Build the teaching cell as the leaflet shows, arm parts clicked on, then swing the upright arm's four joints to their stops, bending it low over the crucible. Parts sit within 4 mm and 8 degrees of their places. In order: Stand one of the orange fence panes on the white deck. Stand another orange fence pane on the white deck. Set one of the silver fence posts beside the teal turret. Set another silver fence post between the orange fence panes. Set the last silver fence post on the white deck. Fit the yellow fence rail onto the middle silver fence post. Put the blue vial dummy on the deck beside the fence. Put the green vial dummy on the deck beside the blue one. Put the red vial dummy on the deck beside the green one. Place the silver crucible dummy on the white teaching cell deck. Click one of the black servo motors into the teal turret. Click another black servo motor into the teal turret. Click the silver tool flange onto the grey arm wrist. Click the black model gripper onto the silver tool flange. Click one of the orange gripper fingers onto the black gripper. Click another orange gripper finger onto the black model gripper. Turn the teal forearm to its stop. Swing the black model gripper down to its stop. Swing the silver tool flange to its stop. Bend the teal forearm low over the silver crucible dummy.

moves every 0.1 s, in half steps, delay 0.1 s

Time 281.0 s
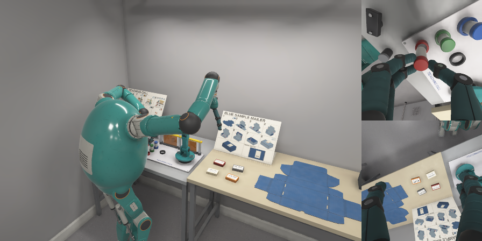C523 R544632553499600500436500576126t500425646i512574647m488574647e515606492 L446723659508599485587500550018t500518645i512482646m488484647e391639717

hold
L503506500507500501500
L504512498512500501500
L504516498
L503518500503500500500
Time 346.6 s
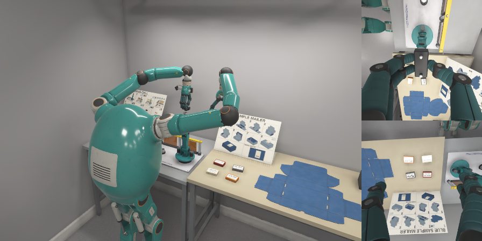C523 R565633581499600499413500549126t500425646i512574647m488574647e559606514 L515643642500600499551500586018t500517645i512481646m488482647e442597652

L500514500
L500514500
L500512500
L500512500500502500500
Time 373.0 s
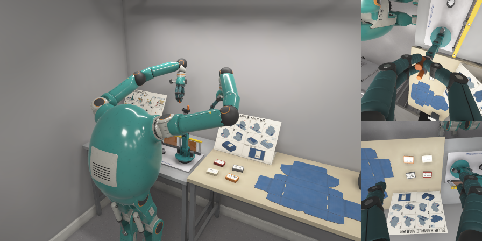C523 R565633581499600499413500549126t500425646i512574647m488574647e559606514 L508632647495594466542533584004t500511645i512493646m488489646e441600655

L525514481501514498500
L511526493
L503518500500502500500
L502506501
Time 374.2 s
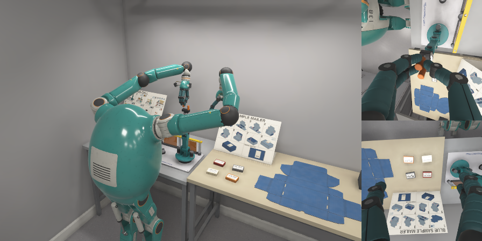C523 R565632581499600499413500549126t500425646i512574647m488574647e559606514 L512637644494597475549525584004t500511645i512493646m488489646e444601652

hold
hold
L500502500
L500504500499500502500
L499508502i500503499m500504499
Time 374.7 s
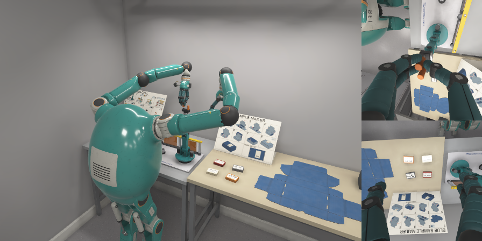C523 R565632581499600499413500549126t500425646i512574647m488574647e559606514 L512638644494596474548525584004t500511645i512493646m488489646e444601653

L500510500
L502512501
L500512500
L500512500
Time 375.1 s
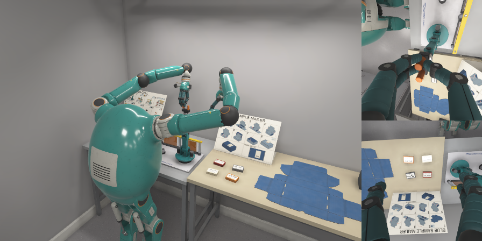C523 R565633581499600499413500549126t500425646i512574647m488574647e559606514 L512640644493596474548526584004t500511645i512492646m488489646e444602653

L500510500
L500508500
hold
hold
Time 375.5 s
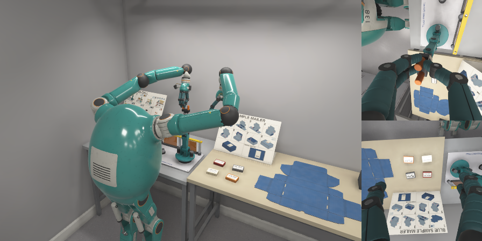C523 R565633581499600499413500549126t500425646i512574647m488574647e559606514 L512641645493596474548526584003t500510644i512492646m488489646e443603654

L500500500
L500498500
hold
L500498500
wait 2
L500500500t500496499i500503499m500504499
Lt500499500i500501500m500501500
L500498500t500501500i500499500m500499500
L501496498501498498500t500502500i500498500m500498500
L505496494510500497500t500503500i500496500m500496500
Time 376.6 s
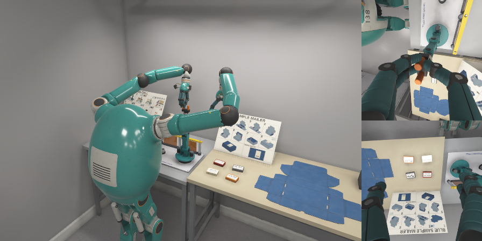C523 R565632581499600499413500549126t500425646i512574647m488574647e559606514 L512641645493596474548526584005t500512645i512492647m488488647e443602654

L509496489519500495500t500504500i500495500m500495500
L513498487525500494500t500512500i500483500m500487500
L514500485525500494500t500518501i500476499m500484500
L513500487525502494500t500515500i500477498
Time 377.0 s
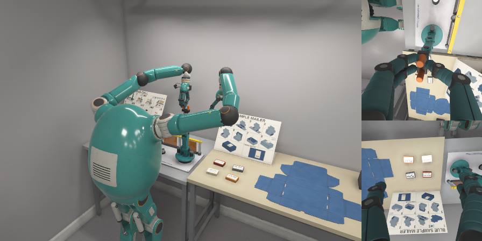C523 R565632581499600499413500549126t500425646i512574647m488574647e559606514 L513640643497599486549514586017t500517645i512484647m488482647e443599653

L510502490523500493500t500509500i500490499
L505510494515500497500i500499500
L501522498i500504501
L500536500
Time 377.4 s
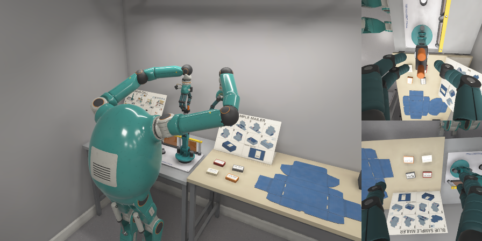C523 R565632581499600499413500549126t500425646i512574647m488574647e559606514 L515641641500600502549499587047t500531645i512466646m488470647e443596650

L502548501
L500556500
L500558500
L500548500
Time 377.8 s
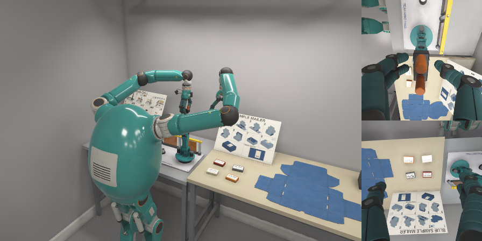C523 R565633581499600499413500549126t500425646i512574647m488574647e559606514 L515652641500600502550498587046t500532645i512469647m488469647e443601654

L500536500
L500518500
hold
hold
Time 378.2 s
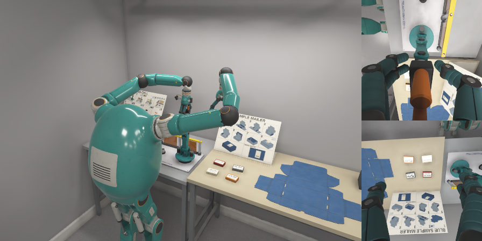C523 R565633581499600499413500549126t500425646i512574647m488574647e559606514 L515659641500600502550499587046t500532645i512469647m488469647e443604655

Lt500496500i500504500m500504500
Lt500495500i500505500m500505500
Li500505500m500505500
Lt500495500i500505500m500505500
Lt500495500i500505500m500505500
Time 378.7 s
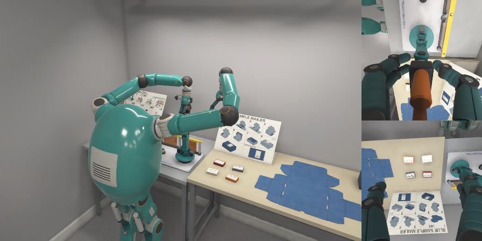C523 R565633581499600499413500549126t500425646i512574647m488574647e559606514 L515658642500600502550499587037t500527645i512474647m488474647e443604655

Lt500495500i500505500m500505500
Lt500495500i500505500m500505500
Lt500495500i500505500m500505500
Lt500495500i500501500m500505500
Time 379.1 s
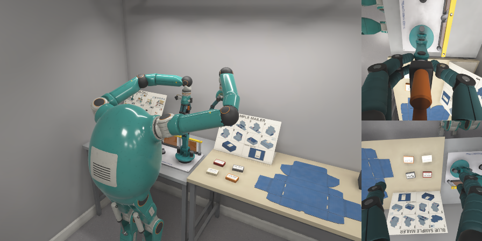C523 R565633581499600499413500549126t500425646i512574647m488574647e559606514 L515658641500600502550499587027t500522645i512478647m488478647e443604655

Lt500495500m500500499
Lt500500501i500501499m500501499
Lt500496498i500506498m500505498
Lt500492496i500510497m500510497
Lt500488495i500512497m500513497
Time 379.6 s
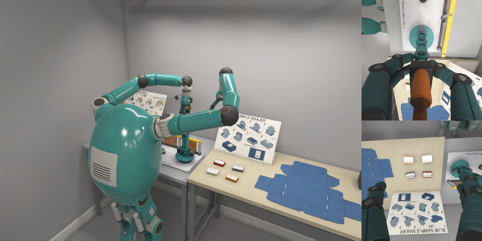C523 R565633581499600499413500549126t500425646i512574647m488574647e559606514 L515658641500600502550499587021t500518645i512480646m488480646e443604655

L500500500500502500500
L500500500500520500500m500511497
L502500501500544500500
L502500501500566500500m500509497
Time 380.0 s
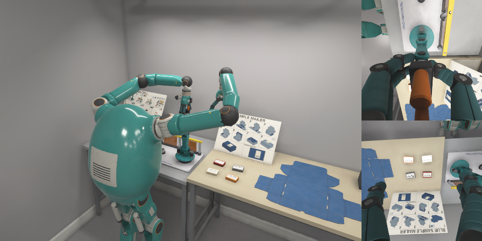C523 R565632581499600499413500549126t500425646i512574647m488574647e559606514 L515658641500600502563499578019t500517645i512480647m488482646e443604655

L500500503500582500500i500512496
L500502503500592500500
L502502501500596500500
L502500501500598500500
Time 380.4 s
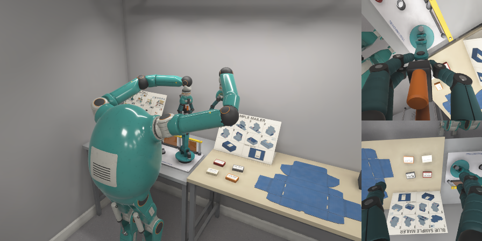C523 R565632581499600499413500549126t500425646i512574647m488574647e559606514 L515658641500600502594500533019t500517645i512479647m488483646e443606656

L500500503500598500500
L500502503500592500500
L502500501500584500500
L502500501500566500500m500506498
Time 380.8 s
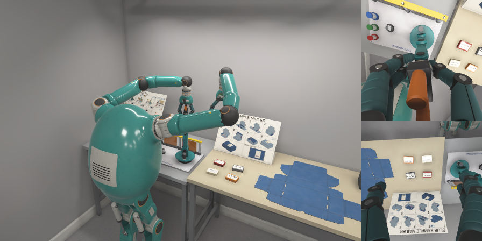C523 R565632581499600499413500549126t500425646i512574647m488574647e559606514 L515658641500600502591501458019t500517645i512479647m488484646e443609657

L502502501500550500500
L502502501500536500500
L502500501500524500500
hold
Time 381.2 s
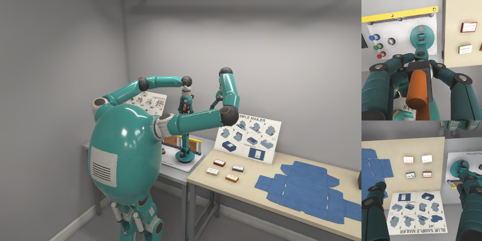C523 R565632581499600499413500549126t500425646i512574647m488574647e559606514 L515658641500600502576501435019t500517645i512479647m488484646e444610657

hold
L500502500t500488495i500514495m500504499
hold
Lt500491496i500511496m500503499
L500502500499490502500t500497499i500504499m500501500
L500502500499480502500t500501500i500499500m500499500
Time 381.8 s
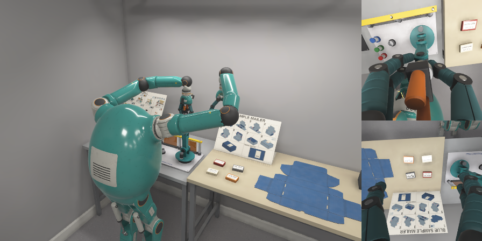C523 R565632581499600499413500549126t500425646i512574647m488574647e559606514 L515658641500600502576501435019t500518645i512479647m488485646e444610657

L500500500500480500500t500502500i500497500m500498500
L500500500498484499500t500503500i500496500m500497500
L500500500498488499500t500504500i500495500m500496500
L501498498500490500500t500512500i500489500m500486500
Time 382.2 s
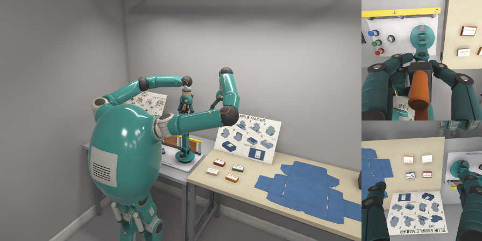C523 R565633581499600499413500549126t500425646i512574647m488574647e559606514 L515658642500600502583501445024t500520645i512477647m488482646e443609657

L501488498500492500500t500520500i500482500m500478500
L501476498498494499500t500521500i500482500m500478500
L504462498i500488500
L504454498m500493500
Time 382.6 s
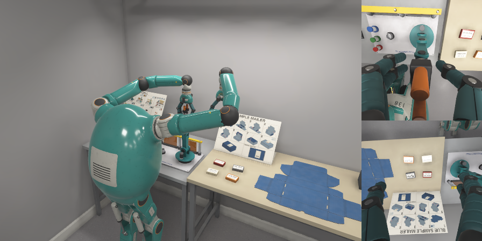C523 R565632581499600499413500549126t500425646i512574647m488574647e559606514 L516655641500600501587500451064t500540645i512459647m488460646e444607656

L492456504
L479466511
L467480520e468482521
L462492523
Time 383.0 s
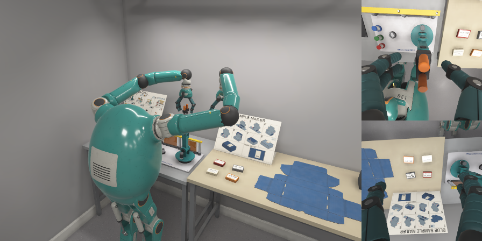C523 R565633581499600499413500549126t500425646i512574647m488574647e559606514 L514647642500600501587500451071t500545645i512456647m488457646e442604656

L456496527
L451500530500500500500
L446506534
L443512534
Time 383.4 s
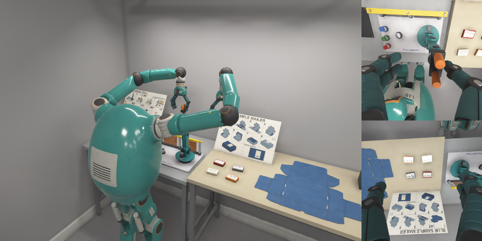C523 R566633581499600499413500549126t500425646i512574647m488574647e559606513 L503646648501600501587499450074t500547645i512456647m488457647e430602665

L447520532t500497500
L452526529502500501500
L456532527
L458538525500500500500
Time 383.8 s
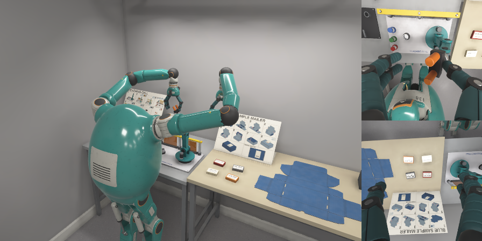C523 R565633581499600499413500549126t500425646i512574647m488574647e559606513 L492650655501600502587500450072t500546645i512456647m488457647e419605672

L455546526496500495500t500498501
L454554527491500488500
L454562527489500484500
L455570529489500481500t500503500
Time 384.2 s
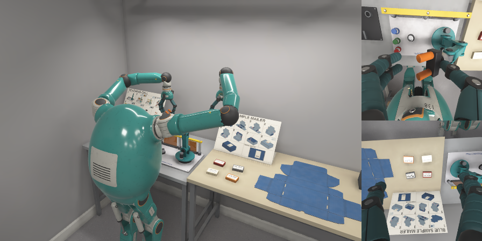C523 R565632581499600499413500549126t500425646i512574647m488574647e559606513 L484659660506600499587494450068t500542645i512456647m488456647e409611678

L460578525488500480500
L467580520488500480500t500504500
L476578514489500481500t500504500e434552510
L484574511491500485500t500504500
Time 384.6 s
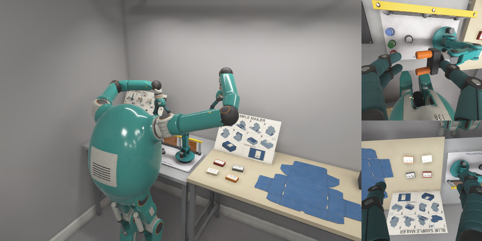C523 R565633581499600499413500549126t500425646i512574647m488574647e559606513 L475675665521597490584477452069t500542645i512456647m488456647e390623683

L492564507493500489500t500504500
L496540505496500492500
L497494500504500505500
L502458497511500519500t500501501
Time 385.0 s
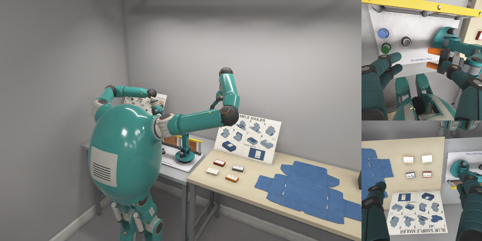C523 R565632581499600499413500549126t500425646i512574647m488574647e559606514 L472687666530594485582467453073t500546645i512456647m488456647e381632684

L525438487512500520500t500499500
L541440476509500517500
L549444470508500516500
L552450469509500517500t500499500
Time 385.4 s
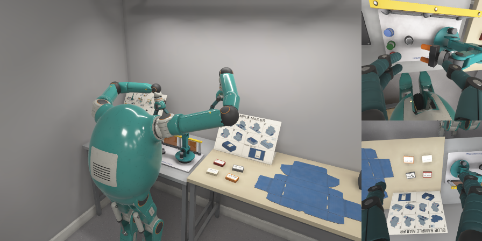C523 R565633581499600499413500549126t500425646i512574647m488574647e559606514 L478675663516598492585482451073t500546645i512456647m488456647e398621683

L557474466512500520500
L560504465513500523500
L546528473511500516500
L528534484
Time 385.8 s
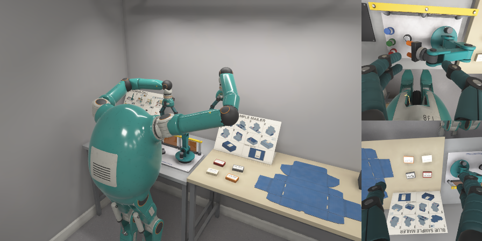C523 R565633581499600499413500549126t500425646i512574647m488574647e559606514 L490672656501600500587499450072t500545645i512456647m488456647e419617676

L500532500
L480526512
L466526521
L456532527
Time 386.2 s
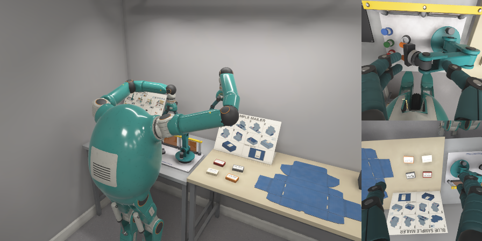C523 R565632581499600499413500549126t500425646i512574647m488574647e559606514 L489677657501600502587500450073t500546645i512456647m488456647e416620678

L453542532499498502500
L451548533
L451554533
L455558529e455520513
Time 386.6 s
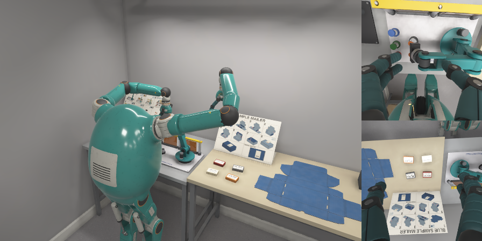C523 R565633581499600499413500549126t500425646i512574647m488574647e559606514 L480684662501600501587499451072t500545645i512456647m488456647e408623681

L462556523
L471550518
L480540512
L487528510
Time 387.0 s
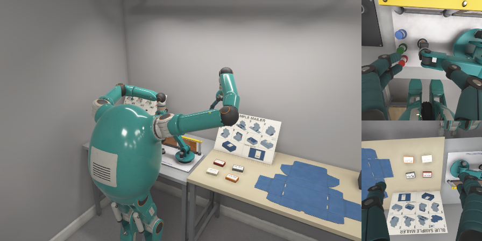C523 R565632581499600499413500549126t500425646i512574647m488574647e559606514 L471697667501600501587500451071t500545645i512456647m488456647e399629683

L492518507
L495512504
L499508502
L499508502
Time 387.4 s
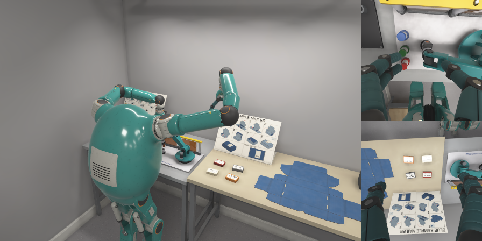C523 R565632581499600499413500549126t500425646i512574647m488574647e559606514 L470699668501600501587500451071t500545645i512456647m488456647e397630684

hold
Lt500501501
L500504500t500505501i500496500m500496500
L501494498t500516500i500488499m500487500
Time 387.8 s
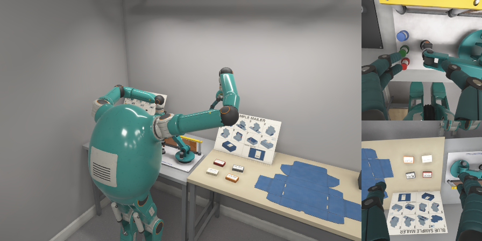C523 R565633581499600499413500549126t500425646i512574647m488574647e559606514 L470700669501600501587499450072t500545646i512455647m488456647e397630684

L505482496t500520499i500487499m500486500
L508466493t500521499i500490500
L507454491t500510499i500495500
L503436487t500499500
